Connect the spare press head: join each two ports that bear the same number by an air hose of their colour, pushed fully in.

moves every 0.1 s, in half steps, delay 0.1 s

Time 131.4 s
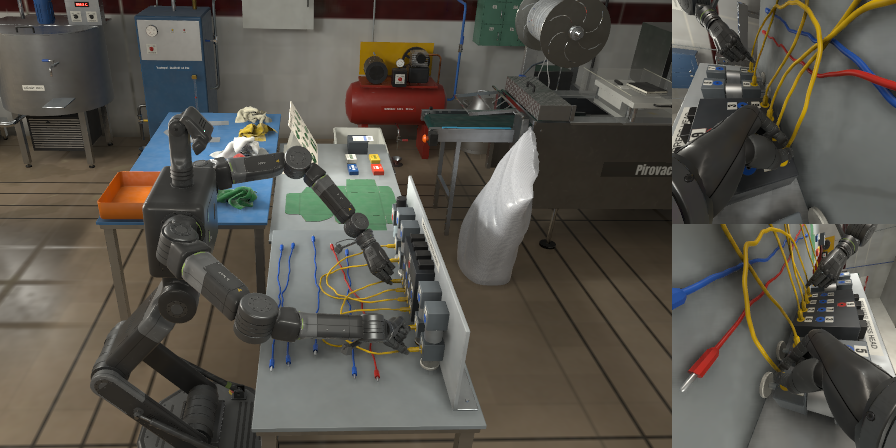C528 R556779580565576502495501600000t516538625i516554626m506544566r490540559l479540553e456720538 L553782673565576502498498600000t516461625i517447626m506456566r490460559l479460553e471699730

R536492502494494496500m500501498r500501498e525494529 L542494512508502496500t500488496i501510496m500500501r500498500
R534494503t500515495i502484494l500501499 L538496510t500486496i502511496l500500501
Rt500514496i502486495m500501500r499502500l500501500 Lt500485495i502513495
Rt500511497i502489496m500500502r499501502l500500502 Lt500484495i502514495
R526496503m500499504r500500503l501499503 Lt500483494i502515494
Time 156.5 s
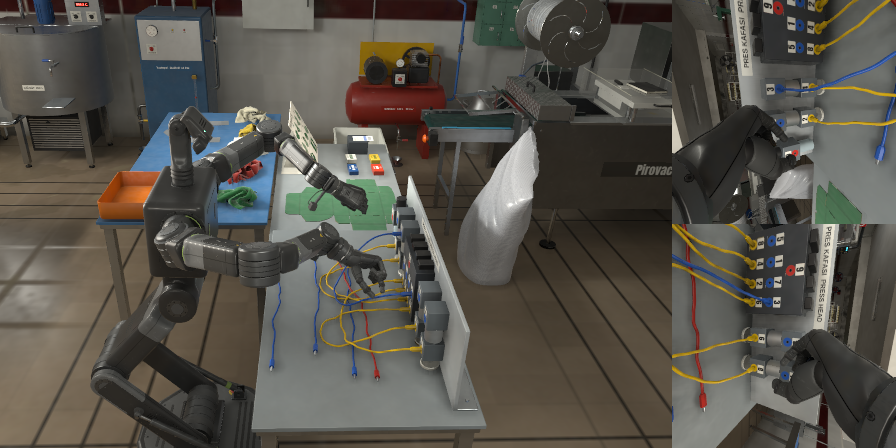C528 R534742596540573444579503561013t515527624i515566625m506543574r490540566l478539559e459685541 L524741724528573563411496545012t515473624i515434625m506457574r490459566l479461559e444689767

R501512442500538498500e502506500 L460516536502460500500
R505520440498536498500e504506502 L458520538502460500500
R507530438498536498500e506512502 L456526540502458500500
R507544438500536498500e510524504 L456536540502460500500
R507562442500534498500e514534507 L456554538500462500500
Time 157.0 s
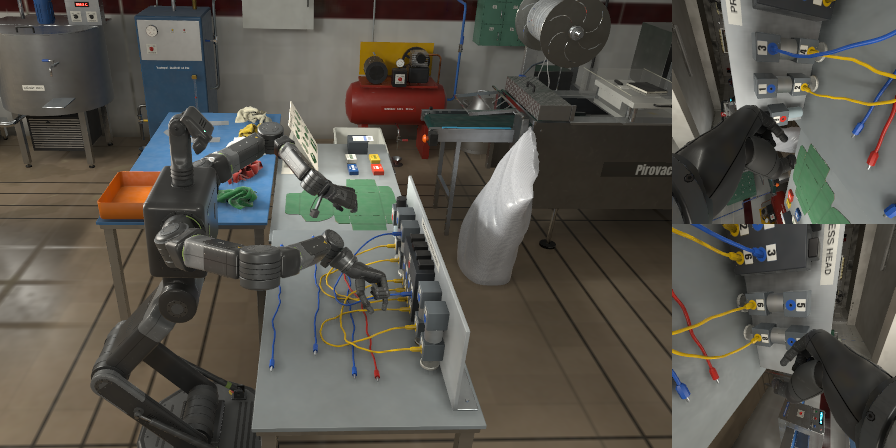C528 R535747581522572434595501533013t515527624i515566625m506543574r490540566l478539559e460688541 L514747733505572569401496511012t515473624i515434625m506457574r490459566l479461559e445691767

R504580450498528498500 L458578536500464500500
R504590460498522498500 L467594531502470498500e514542493
R503598472500516498500 L475604523502478498500e521544485
R501592484500510498500 L483598513500486498500e519544485
R498574492 L490580508e515540487
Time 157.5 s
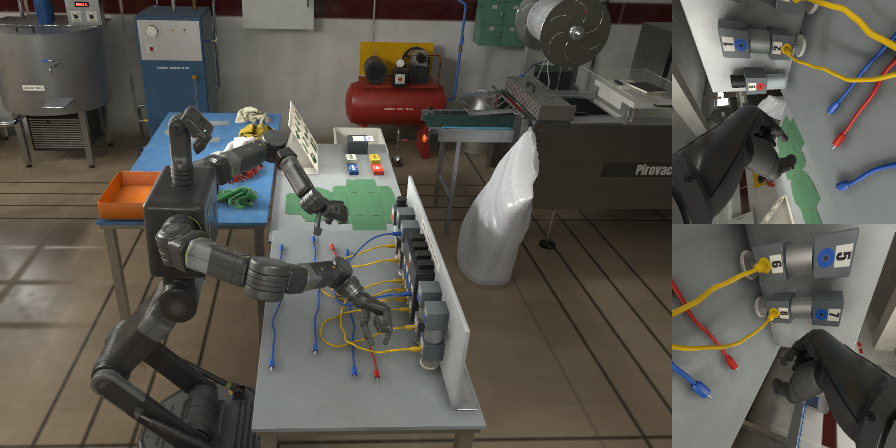C528 R536770570508572431599500512013t515527624i515566625m506543574r490540566l478539559e464700545 L505769741487571569401497485012t515473624i515434625m506457574r490459566l479461559e448702765

R498548498500502500500 L494554502500498500500
R496528500 L496532500
R498512500 L498514500
R498504500 L498506500
hold
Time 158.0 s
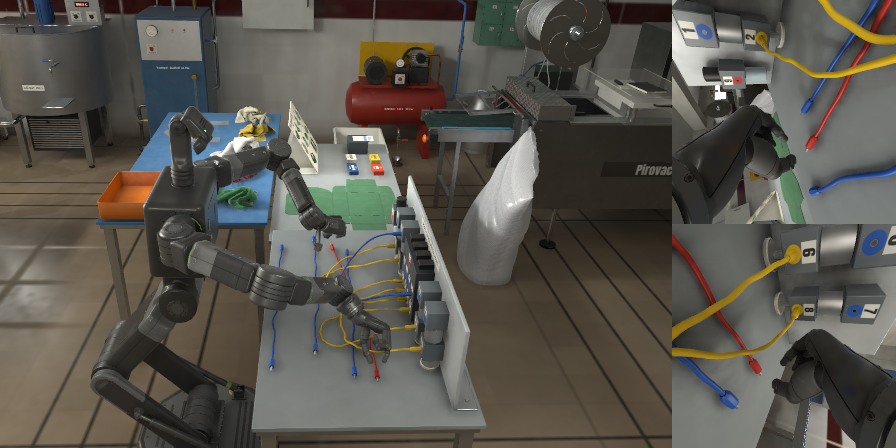C528 R536779569507572431599501510013t515527624i515566625m506543574r490540566l478539559e465704546 L504780742486572568401497483012t515473624i515434625m506457574r490459566l479461559e449706764

hold
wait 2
R498508498 L500508502500500498500
R498522498 L500520502500500496500
R498538498500502498500e507518512 L498536504500500496500
R500546500e509522516 L498544502500500496500
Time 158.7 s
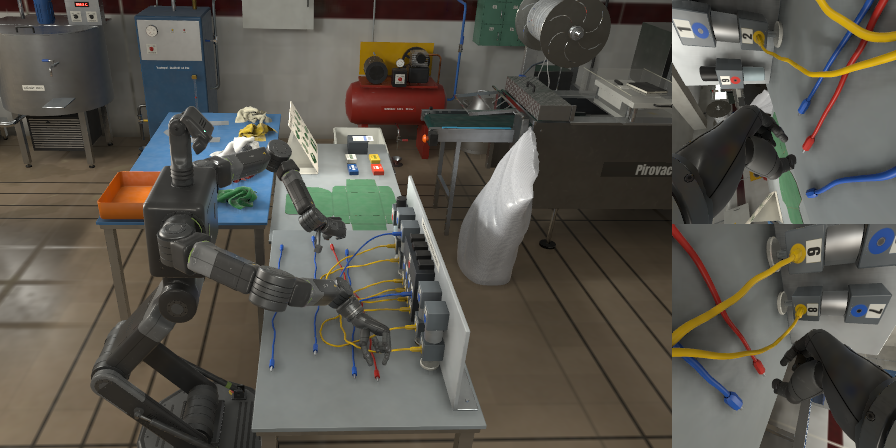C528 R536783569507572431599500511013t515527624i515566625m506543574r490540566l478539559e466706547 L504783742487572569401498483012t515473624i515434625m506457574r490459566l479461559e449708763

R500542500 L498540502500500496500
R500530500 L498530502
R498516500 L498516500
R496508500 L498508500
R498504500
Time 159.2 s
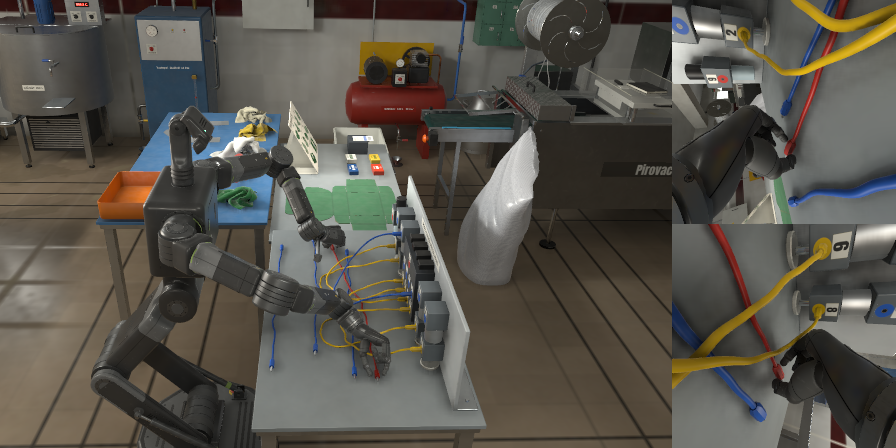C528 R536791569507572431600500510013t515527624i515566625m506543574r490540566l478539559e467710549 L504791742488572569401500483012t515473624i515434625m506457574r490459566l479461559e450712762

Ri500499500
hold
Rt501507499i501493499m500500499r500500499 Lt500498500i500502500
Rt502517495i503483495m500500497r500500497l501501498 Lt500496500i500504500
Rt504528490i505473489
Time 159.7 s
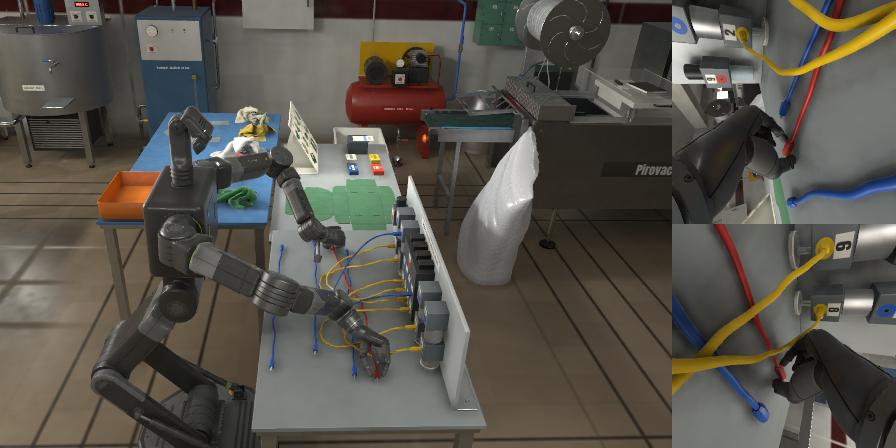C528 R536791569507572431600500510004t515533623i516560624m506543573r490540565l478539559e467710550 L504791742489572569401500483010t515471624i515436625m506457574r490459566l479461559e450712762

Rt504529488i505473487m500500497r500500497l501501497 Lt500496500i500504500
Rm500500497r500500497 Lt500496500i500504500
Rm500500497r500500497l500500498 Lt500496500i500504500
Rt504527488i505473487m500500497r500500497l500500498 Lt500496500i500505500
Rm500500497r500500497l500500498 Lt501496499i501505499
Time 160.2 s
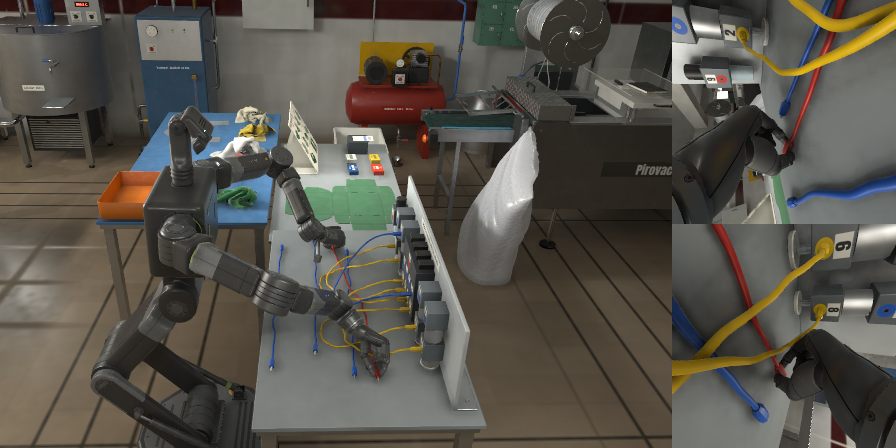C528 R536791569507572431600499510001t515535623i516559624m507543569r490540561l479540555e467710550 L504791742489572569401500483004t515467625i515440626m506457574r490459566l479461559e450712762

Rt504528487i505472487m500500497l500501498 Lt502485495i503515494m500500498r500500498l500499498
Rt503526489i505475489m500500497r500501497l500501498 L498500500t503475489i505525488m500500497r500500497l500500497
Rt504529487i506472487m500500497l500501498 Lt503472487i505527486m500500497l501500497
Rt504530487i506471486l500501498 Lt502480492i503519492m500500497r500500497l501500497
Rm500501498r500501499l500501498 Lt501487495i502513495m500500497r500500497
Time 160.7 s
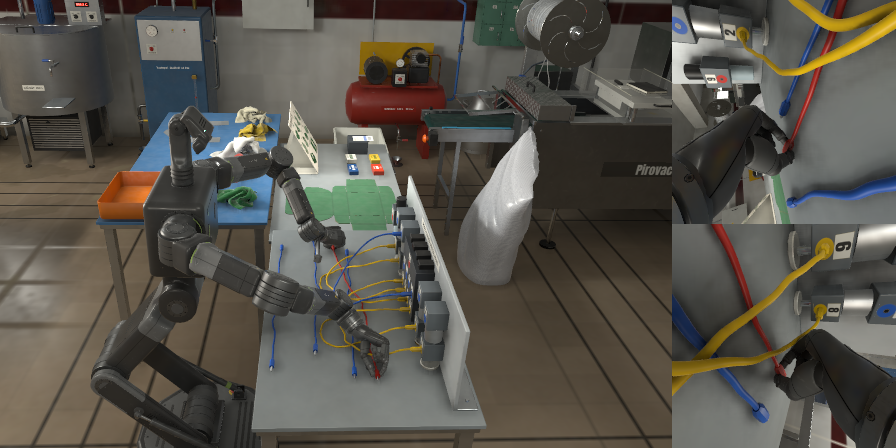C528 R536791569507572431600500510001t515535623i516559624m507544564r490541557l478541552e467710550 L504791743489572569401500483001t515465624i516442625m507456571r490460563l479461556e450712762

Rt504530486 Lm500500497l500500498
Lt502483494i503516494m500500497r500500497l500500498
Rt504531486i506470485m500501499r499501499 Lt503479493i504519492m500500497l500500498
R496486500 L498488498t503475490i504524489m500500497r500499497l500499498
R492462500 L498472498t504472488i505527487m500500497l500499498
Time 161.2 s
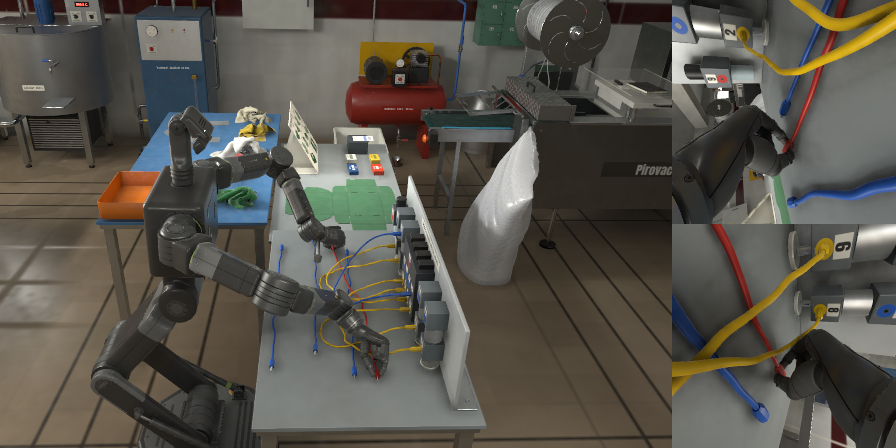C528 R536791569507572431600500510002t515535623i516559625m507545563r490542556l478542551e467710550 L504791743489572569401501483001t515465624i518442625m507456567r490460559l479461553e450712762

R482434501500500504500t503528488i505472487r500501500 L492452498500500504500t504470486i503530484m500500497
R462416500500500508500t502521492i503480492r500501499e483446471 L484430497500500508500t505477491i502523489r499499498l500499499e487458515
R438412499499502514500t501514495i502486495m500500499 L472422495499502512500t504485495i502515494m500499498l500499499e485452517
R420424496499504520500t502516495i503484494 L462426494497504516500t504487496i502513496
R408438496499504524500t502520493i503481492 L452434496497504520500m500499499r500499499l500499499
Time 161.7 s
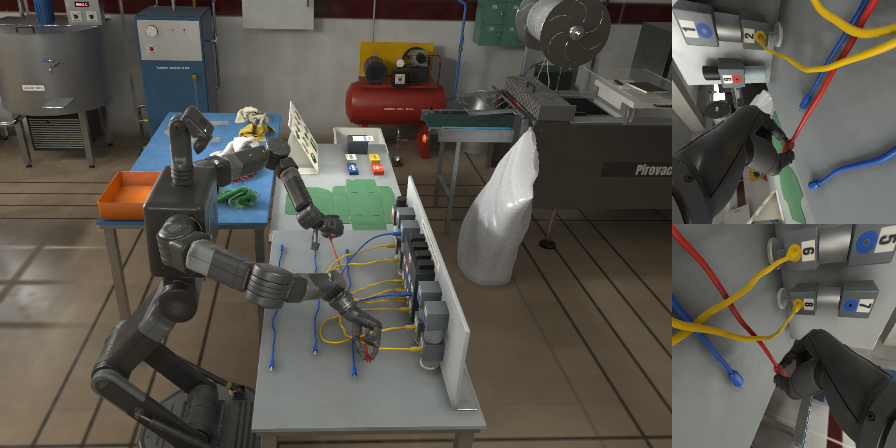C528 R524773569500572431599508509003t515534624i516559625m507545562r490543555l478542551e462699541 L499775741484572568401493485002t516466624i516442625m507455563r490458556l478459551e447703766

R402448494497504524500t502523491i504478490m500500501 L444440496499504524500t501485495i502514495
R396458491497504526500t503527489i505475489e469472469 L436450495499506526500t500482493i503518492
R394466491497504528500t503529487i506472486 L430458495497506526500t500479491i504522490r500499500
R392472493499504528500t504532485i505469484 L428464495497506526500t501476490i505524489
R390476493499504528500e469486475 L426470495497506528500t502473488i505527487e475482515
